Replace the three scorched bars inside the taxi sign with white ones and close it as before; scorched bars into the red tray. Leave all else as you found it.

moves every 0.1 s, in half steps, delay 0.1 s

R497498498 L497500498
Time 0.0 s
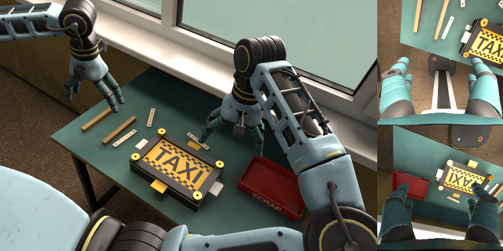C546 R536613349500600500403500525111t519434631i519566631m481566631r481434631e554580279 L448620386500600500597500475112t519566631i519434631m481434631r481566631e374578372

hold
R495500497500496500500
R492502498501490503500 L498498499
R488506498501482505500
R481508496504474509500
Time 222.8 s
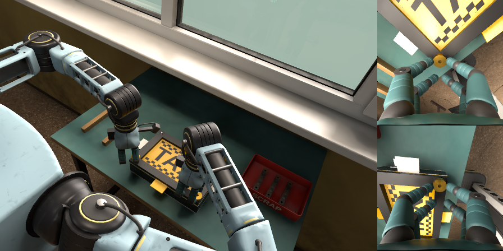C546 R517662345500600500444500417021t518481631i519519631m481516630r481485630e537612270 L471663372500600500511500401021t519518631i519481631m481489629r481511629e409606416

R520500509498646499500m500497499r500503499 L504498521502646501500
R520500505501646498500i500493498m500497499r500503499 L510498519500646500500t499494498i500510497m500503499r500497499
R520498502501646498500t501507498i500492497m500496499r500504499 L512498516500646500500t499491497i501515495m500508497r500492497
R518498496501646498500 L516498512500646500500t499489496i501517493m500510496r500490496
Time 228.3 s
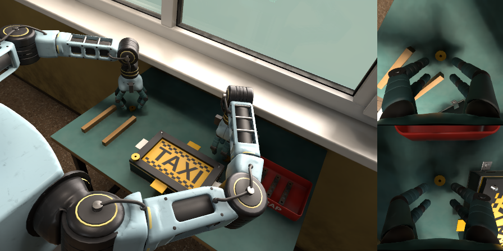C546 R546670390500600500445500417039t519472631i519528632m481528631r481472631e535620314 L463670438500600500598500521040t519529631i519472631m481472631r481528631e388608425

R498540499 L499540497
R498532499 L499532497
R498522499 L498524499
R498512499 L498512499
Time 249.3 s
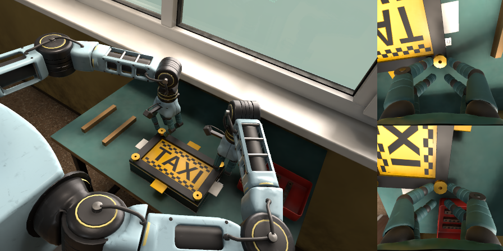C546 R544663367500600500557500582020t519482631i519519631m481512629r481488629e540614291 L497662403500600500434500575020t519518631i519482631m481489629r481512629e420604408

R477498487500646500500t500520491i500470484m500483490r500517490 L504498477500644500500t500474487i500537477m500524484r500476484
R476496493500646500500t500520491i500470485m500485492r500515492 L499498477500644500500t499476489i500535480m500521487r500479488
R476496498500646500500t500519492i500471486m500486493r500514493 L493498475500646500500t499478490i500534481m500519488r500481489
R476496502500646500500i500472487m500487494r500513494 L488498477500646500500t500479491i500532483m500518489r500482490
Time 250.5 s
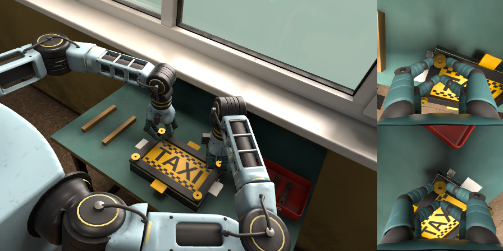C546 R535663370500600500488500401019t519482631i519518631m481506627r481494627e540616294 L492663395501600500594499466019t519517630i519482631m481494627r481506627e417605411

R509496517500646500500t500511496m500497499r500502499 L479498516500646500500t500486495r500492496
R512498516500646500500i500485494 L485498519500644500500
R516498512501646498500t500511497i500486495m500498499r500501499 L488498521501644498500i500521491m500508496r500493496
R517496507500646500500t500510497 L494498522501644498500t499487496i500519492m500507497r500494497
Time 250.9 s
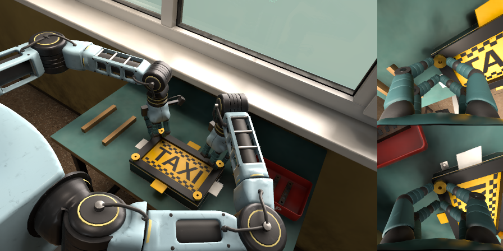C546 R538663373500600500415500447019t519482631i519518631m481506627r481493627e539618297 L489663398500600500533500406019t519518630i519482631m481494627r481506627e414605413

R520496502500646500500m500499499e500498509 L499498522501646498500t499488496i500519493m500506497r500495498
R520498497500646500500i500487496r500501500 L504498521502646501500i500518493m500505497
R518498492500646500500t500509497i500488496m500500501 L510498519502646501500t500489496i500517494m500504498r500496498
R516498488500646500500r500500501 L513498517500646500500i500516494r500497498
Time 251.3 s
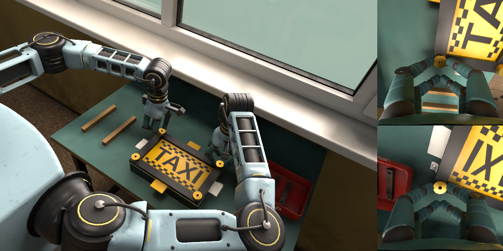C546 R541663374500600501405500532020t519482631i519518631m481507627r481493627e539618298 L490663402500600500448500415020t518518631i519482631m481494627r481506627e413606414

R513496485500646500500 L516498512501644498500t500490497m500503499r500497499
R510498483498636499500i500489496m500501499r500499500 L517498507501636498500i500515495
R505496487500596500500t500507498i499491497m500502500r500498500 L511498504501596498500
R500498491500550500500t500506499i499492498m500504501r500496501 L506498501500550500500r500497499
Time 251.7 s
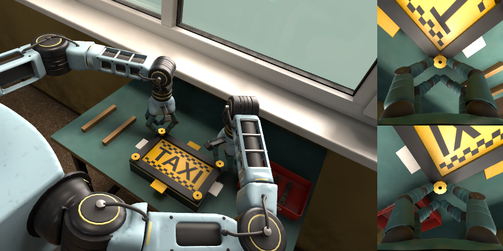C546 R544663371500600500461500592020t518482631i519518631m481508628r481492628e539619296 L493663404500600500402500482020t519518631i519482631m481494627r481507627e416606412

Rt500507498i499491497m500502501r500498501 L500498500t500491497i500514495m500502499r500498499
Rt500509497i499488496m500499500r500502500 Li500513495m500501499r500499499
R497498501t500508497i499489496r500502499 Lt500492498i500512496m500500499r500501500
Rt500507498m500499500r500500499 Lm500499500
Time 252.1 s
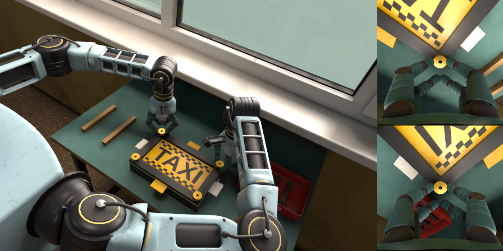C546 R544663371500600500474500597020t518482631i519519631m481509628r481491628e539619295 L493662404500600500400500495020t519518631i519482631m481493627r481507627e417606411

Rt500506498i499491497m500502500r500498500 Lm500501500r500499500
Ri499492497m500503501r500497501 Lt500491497i500513495
Ri499492497 L497500501
Rt500508497i499488496m500498499r500502500 Lt500492497i500512496r500499500
Rt500510497i499485495m500494498r500506498 Lt500493498i500510497m500499501r500501501
Rt500511496i499484494m500493497r500507497 Lt500494498i500509497m500498501r500502501
Ri499485494r500504498
Rt500509497i499487495m500499500r500501500 Lm500498500r500502500
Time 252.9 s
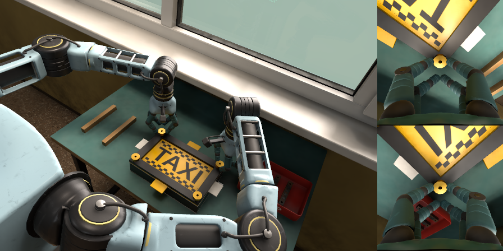C546 R544663371500600500474500596020t518482631i519518631m481507627r481493627e539619295 L493663404500600500400500495021t519518631i519481631m481491629r481509629e417606411

R497496501t500505499i499493498 Lt500497499i500504499m500499500r500501500
R497494501500496500500t500500501i500500501m500501500r500500501 L497498501500498500500t500499500i500501500m500501500r500499500
R497494501500492500500t500498500i500502500m500502500r500498500 L497498501500492500500t500502500i500498500m500499500r500501500
R497494501500486500500t500496499i500504500m500504500r500496500 L496496500501486498500t500504500i500496500m500497500r500503500
R495494504500460500500t500493499i500508499m500512501r500488501 L490496497501460498500t500508499i500492499m500488501r500512501
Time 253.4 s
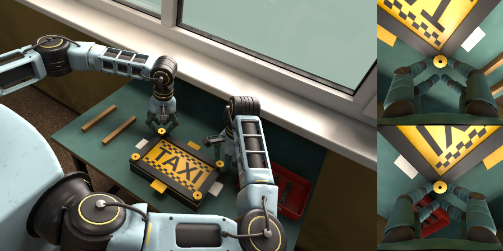C546 R544662371500600501471499596024t518480632i519520632m481508628r481492628e539619295 L493662405500600500400500492024t519520631i519480631m481491629r481510629e417606411

R491496511500418500500i500506499m500514502r500487502 L484496496500418500500t500507500i500494500m500487502r500513502
R485498514500382500500t500497500i500503500m500512503r500488503 L480498491500382500500t500503500i500497500m500488502r500511502
R482498515501362498500m500508502r500492502 L479498488500362500500r500507501
R478498510501356498500 L482500483500356500500t500499500m500496501r500504501
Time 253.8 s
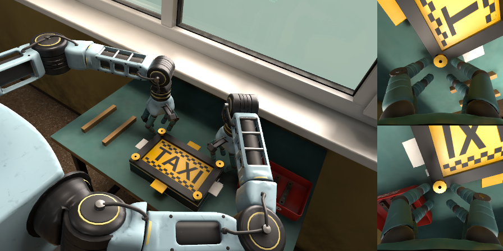C546 R543662373499600500428499569036t518474631i519526631m481522630r481479630e539619297 L491662404500600500417500445036t519527631i519474631m481478630r481522630e415606412

R475498507501356498500m500503501r500497501 L484498479498354499500
R476498502500356500500 L488498477498354499500
R476498498500354500500e502490501 L493498475498354499500m500499500r500501500
R476498493500354500500 L499500477500356500500
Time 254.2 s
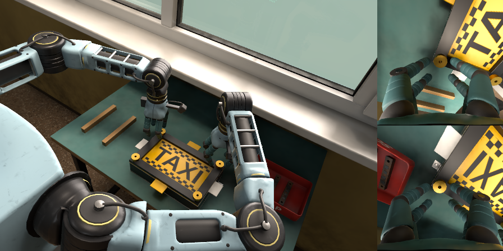C546 R539662374500600501401500488035t518474631i519526631m481525631r481475631e539618298 L489662400501600500490500401036t519526631i519474631m481475631r481525631e413605414

R477498487500354500500 L506500478500356500500
R480498482500356500500 L509498480500356500500
R486498480500356500500 L513498482500354500500e517494487
R490498478500356500500 L515498486500354500500e521494484
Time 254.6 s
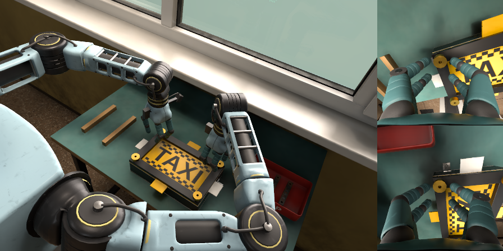C546 R536662372500600500446500416035t518474631i519526631m481525631r481475631e540617296 L490662397500600500570500429036t519526631i519474631m481475631r481525631e415605413

R492498477500354500500 L518500492500354500500e522496482
R499500477500354500500 L519500495500356500500e523496481
R504498477500354500500 L521498500500356500500
R509498480500356500500 L519498506501356498500
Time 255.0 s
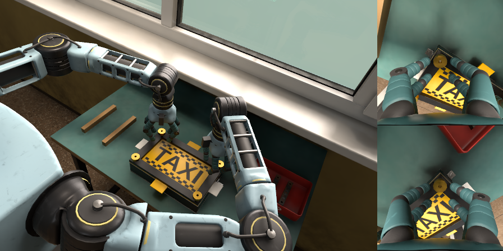C546 R535662368500600500532500405035t518474631i519526631m481525631r481475631e540615292 L494662395500600500600500509036t519526631i519474631m481475631r481525631e418604410

R513498482500356500500 L517498510501354498500
R517498487500356500500 L514498515501354498500
R519498490500354500500 L511498518498354499500
R521498496500354500500 L507498520498356499500
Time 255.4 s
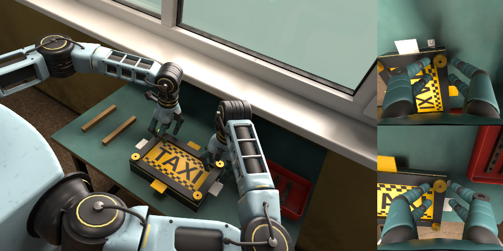C546 R538662365500600500593500464035t518474631i519526631m481525631r481475631e540615289 L497662397500600500556500583036t519526631i519474631m481475631r481525631e421604407

R521498500500354500500 L501498523500356500500
R519500506500354500500e501492510 L496500523500356500500
R517500510500354500500 L490500522500356500500
R514500515500356500500 L486502520500354500500
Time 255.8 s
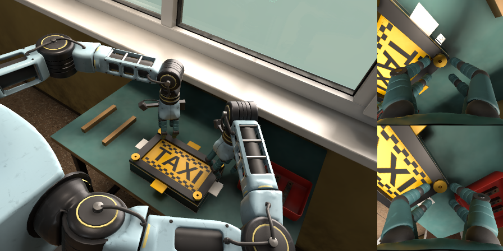C546 R542662365500600500587500550035t518474631i519526631m481525631r481475631e540615289 L498662401500600500471500596036t519526631i519474631m481475631r481525631e422603407

R511500518502356501500 L481502517500354500500
R506502517500382500500 L482502511500382500500
R502500508501428498500 L487500506500428500500
R498500503
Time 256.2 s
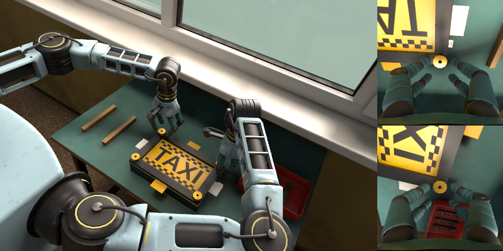C546 R544662368500600500525500597035t518474631i519526631m481525631r481475631e540614292 L496663404500600500411500546036t519526631i519474631m481475631r481525631e419603409

hold
hold
R498498499500500500500
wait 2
R497498498500502500500t500505500i500495500m500495500r500506500 L498500499500502500500t500495500i500505500m500505500r500495500
R497498498500506500500 L498500499500506500500
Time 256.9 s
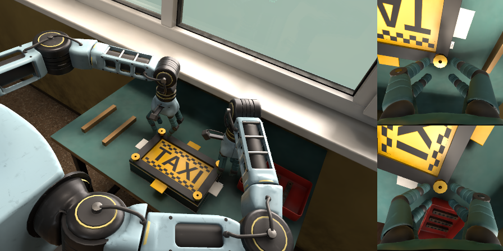C546 R545662368500600500518500598035t518474631i519526631m481525631r481475631e540614292 L496663404500600500408500540036t519526631i519474631m481475631r481525631e419603409

R497498498500510500500t500505500i500495500m500495500r500506500 L499500497500510500500t500495500i500505500m500505500
R497498498500522500500t500505500i500495500m500495500r500505500 L500498496500522500500t500495500i500505500m500505500r500495500
R493498492500560500500t500501499i500498499m500498499r500502499 L504498493501560498500t500495500i500505500m500505500r500495500
R490498485500602500500t500511496i500482493m500482493r500518493 L509498489501602498500t500495498i500507498m500507498r500493498
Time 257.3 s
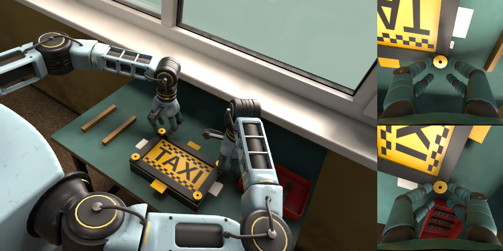C546 R544662368500600500524500597024t518480631i519521631m481520631r481481631e540614292 L496663404500600500411500545024t519520631i519480631m481480631r481520631e419603409

R485498482500632500500t500524489i500465481m500465481r500535480 L512498484500632500500t499483492i500526488m500525488r500475488
R482498483500642500500t500533481i500454466m500457467r500543466 L509498480500642500500t499473485i500541474m500538475r500462475
R478498485500644500500t500530483i500457469m500470477r500530476 L504498477500644500500i500540474m500531479r500469479
R475498491500646500500t501527486i500460474m500473481r500527481 L500498475501644498500t500475488i500539476m500524484r500477485
